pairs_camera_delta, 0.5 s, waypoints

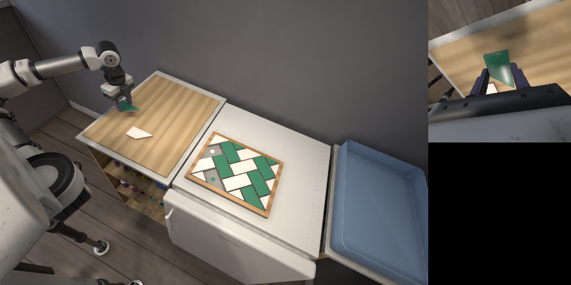R -373 -156 826, -13 59 80, 48 -67 57, 47. Base. Camera 1537, 13 -59 -80

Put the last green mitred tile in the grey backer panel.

position x=+150 y=+99 z=-56 rotation rx=-2.3 ry=+9.5 rz=+12.8 grip=-10
